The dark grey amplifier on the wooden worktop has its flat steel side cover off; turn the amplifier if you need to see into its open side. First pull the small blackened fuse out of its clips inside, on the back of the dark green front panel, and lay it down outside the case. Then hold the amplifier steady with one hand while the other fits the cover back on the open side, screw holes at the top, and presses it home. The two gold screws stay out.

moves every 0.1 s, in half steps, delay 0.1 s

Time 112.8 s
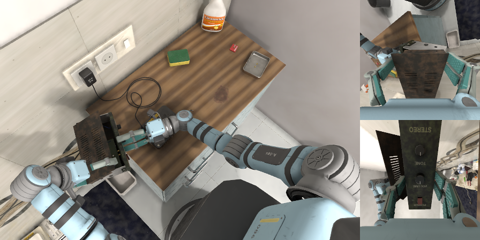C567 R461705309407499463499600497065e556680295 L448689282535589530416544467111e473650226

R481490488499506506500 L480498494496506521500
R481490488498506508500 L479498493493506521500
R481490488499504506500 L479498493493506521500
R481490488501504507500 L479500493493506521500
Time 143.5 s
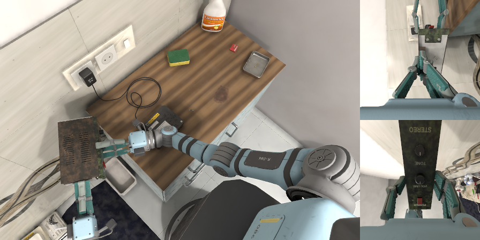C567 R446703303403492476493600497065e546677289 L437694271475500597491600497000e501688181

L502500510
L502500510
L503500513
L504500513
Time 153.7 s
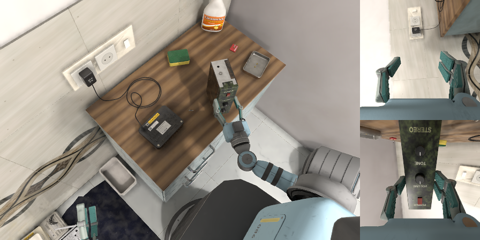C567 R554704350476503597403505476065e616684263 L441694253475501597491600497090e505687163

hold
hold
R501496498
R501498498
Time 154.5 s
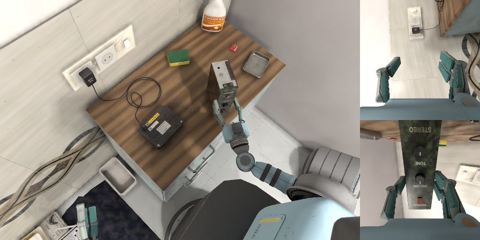C567 R554707350477502597403504477065e615684262 L441694253475501597491600497090e505687163

R504502497505500503500
R504500497507500504500
R502500496
R501498498
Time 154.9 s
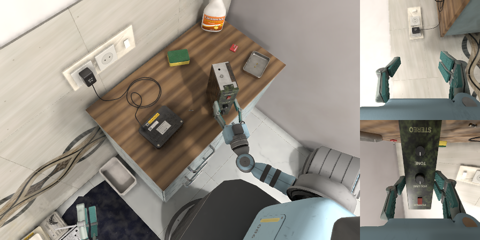C567 R555708350477501597403503477065e614685262 L441694253475501597491600497090e505687163

R501496498
R501496498
R501498498505500503500
R501496498
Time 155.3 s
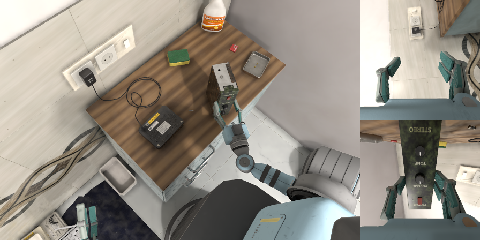C567 R555709350476501597403502476065e614685262 L441694253475501597491600497090e505687163

hold
R501494498
R501496498
hold
hold
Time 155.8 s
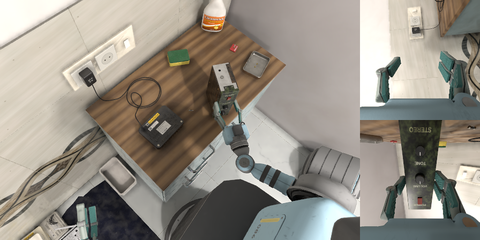C567 R555709349476500597403502476065e614685262 L441694253475501597491600497090e505687163

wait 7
R503496499504502502500
hold
hold
R501494498504500500500
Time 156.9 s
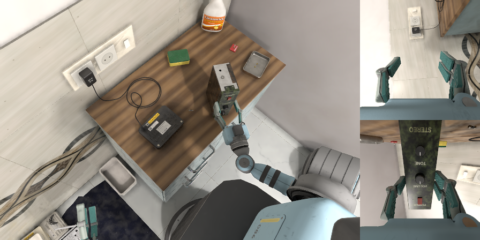C567 R556709349477500597403501477065e614685262 L441694253475501597491600497090e505687163

hold
R501496498504500502500
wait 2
R500494500
hold
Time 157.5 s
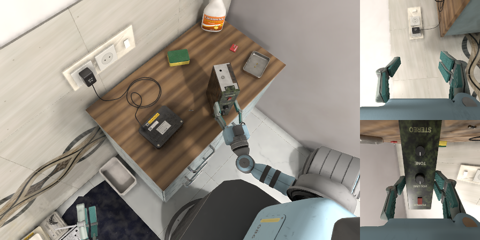C567 R556709349477500597403500477065e614685262 L441694253475501597491600497090e505687163

hold
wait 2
R501496498
hold
hold
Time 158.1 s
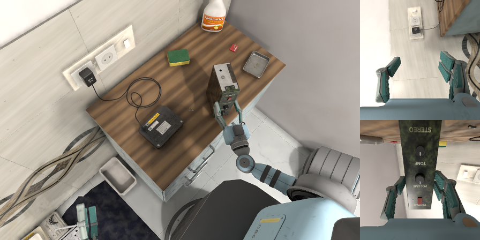C567 R556709349477500597403500477065e614685262 L441694253475501597491600497090e505687163

hold
hold
R501496498
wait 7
R500498500
R501498498504500502500
hold
R500498500
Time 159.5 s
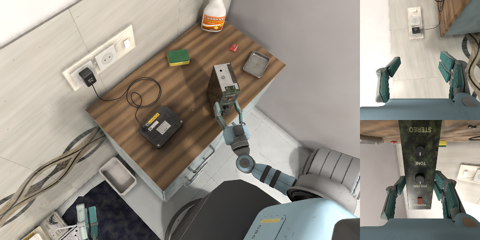C567 R556709349476500597403500476065e614685262 L441694253475501597491600497090e505687163

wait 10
R500498500502500501500
hold
hold
hold
hold
hold
R500496500504500500500
hold
hold
hold
R500500500500500500527
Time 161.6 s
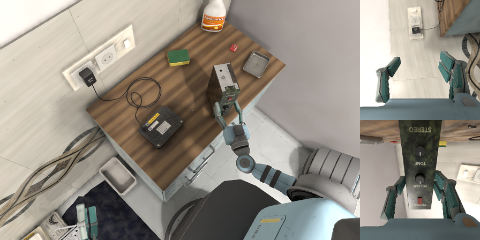C567 R556709349476500597403500476065e614685262 L441694253475501597491600497090e505687163

hold
hold
hold
hold
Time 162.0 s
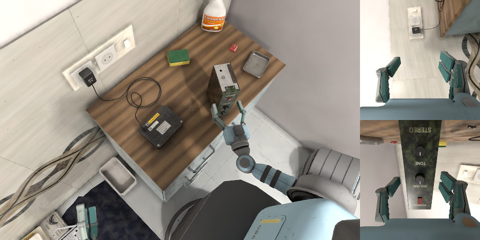C567 R556709349476500597403500476092e614685262 L441694253475501597491600497090e505687163

hold
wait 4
R500502500498500499500
R500504500
hold
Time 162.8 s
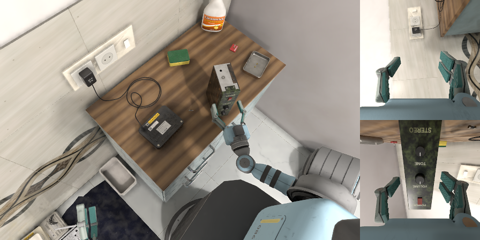C567 R556710349476501597403500476092e614685262 L441694253475501597491600497090e505687163

R500500500
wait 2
R502500496
R502500492
R505498482
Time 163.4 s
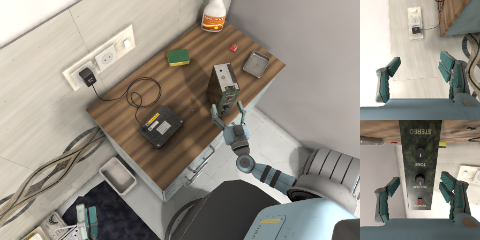C567 R556710349476501597403500476092e614684261 L441694253475501597491600497090e505687163

R508498472
R513498466500502500500
R521498464
R536496469500504500500
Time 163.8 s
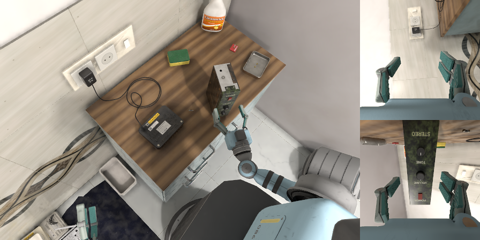C567 R558710343477501597403500477092e617682255 L441694253475501597491600497090e505687163

R554496478500506500500
R568494490500508500500
R580494498500512500500
R583492509501518503500
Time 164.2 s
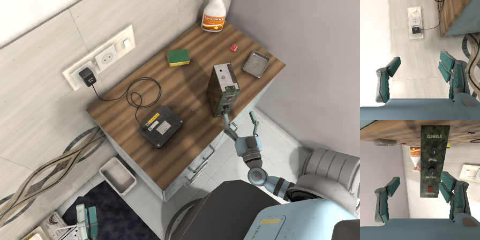C567 R571709339482502598402500482092e626676254 L441694253475500597491600497090e505687163

R585492519501522503500
R585492523502522501500
R586492526502524501500
R586492526502524501500
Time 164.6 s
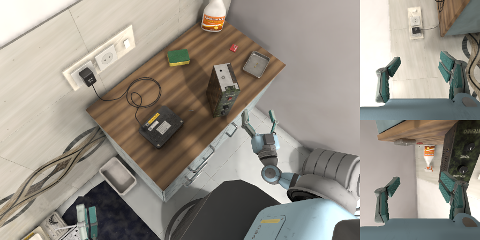C567 R589707343495502600400499495092e635670261 L441694253475500597491600497090e505687163

R586492524502524501500
R586490524500524500500
R587488523501524498500
R579488521501524498500
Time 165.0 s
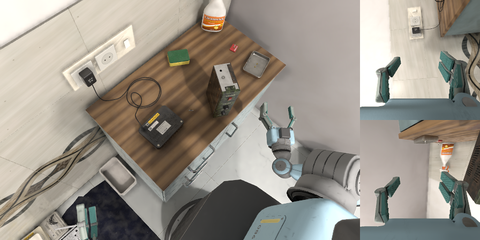C567 R608705348510502599401499510092e642663270 L441694253475501597491600497090e505687163

R565490518501522498500
R550492512501516498500
R534494508501512498500
R518496505
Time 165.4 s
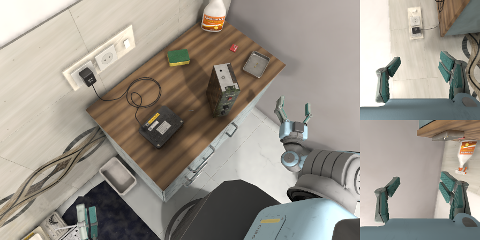C567 R621703352522501597403500522092e644658276 L441694253475501597491600497090e505687163

hold
R502500501
R502500501500502500500
hold
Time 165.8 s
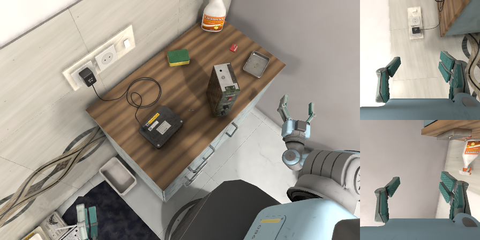C567 R623703352525501597403500525092e644658277 L441694253475501597491600497090e505687163

hold
hold
hold
hold
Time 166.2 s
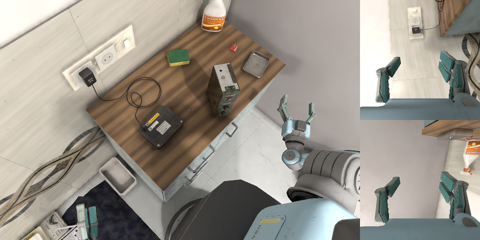C567 R623703352525501597403500525092e644658277 L441694253475501597491600497090e505687163

hold
hold
hold
hold
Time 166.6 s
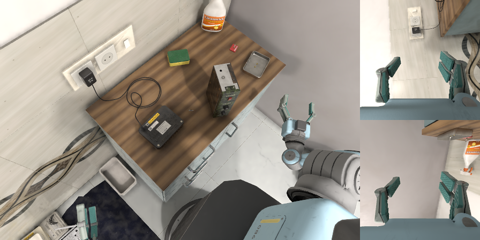C567 R623703352525501597403500525092e644658277 L441694253475501597491600497090e505687163

done
